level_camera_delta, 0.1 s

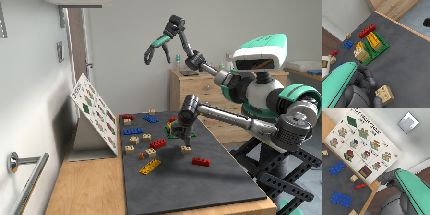R -14 201 1302, 0 100 1, -94 0 -35, 96, tips 15 -12 123, 21 106 124, 4 106 125, -13 107 122, -28 104 102. L 93 465 906, -1 100 0, 13 0 -99, 12, tips 17 -28 106, 17 -66 107, 6 -43 74, -10 -40 64, -22 -39 59. Base. Camera 513, 0 32 95, 100 1 0

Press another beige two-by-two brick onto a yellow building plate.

R499501500t500500500 L500504497500500500499t500500500i500500500m500500501r500500502l500500500
